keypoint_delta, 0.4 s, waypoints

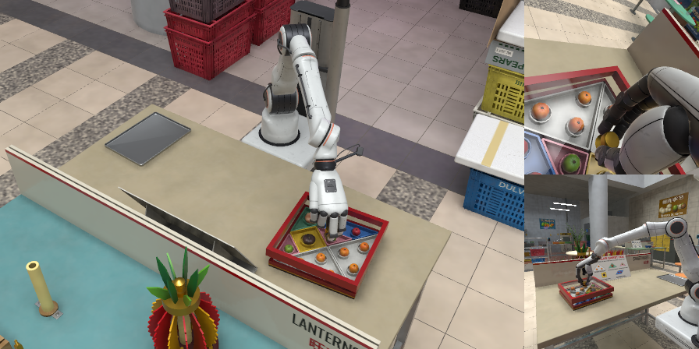R 238 1249 1182, -1 100 -2, 13 -2 -99, 16, tips 22 47 176, 33 83 178, 8 86 178, -14 61 79, -31 59 72. Base. Camera 1348, 2 66 75, 100 -2 0

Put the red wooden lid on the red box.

R497503506505501480502500509t502531489i498485494m500482492r500500500l501500501 B500500500
